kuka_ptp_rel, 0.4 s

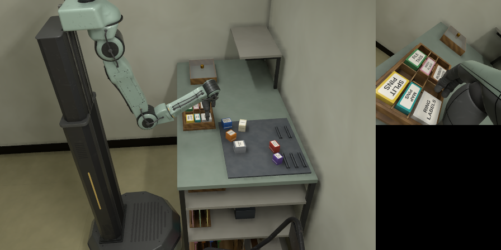R joints -10 9 105 37 -101 -66, 492 198 88, 1 0 -100, 6 100 0, 74, tips 20 8 149, 31 102 150, 8 101 150, -14 50 72. Torso joints 716. Base. Camera 359 -1313 1178, 1 79 -61, 100 -5 -5

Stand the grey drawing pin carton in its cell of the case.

PTP_REL {A1 7.97, A2 -1.85, A3 3.68, A4 -5.02, A5 6.80, A6 13.35}
GRIP(75.2)
SET_thumb({thumb_x -0.1, thumb_y 1.4, thumb_z 0.0})
SET_ring({ring_x 0.0, ring_y -1.4, ring_z 5.7})
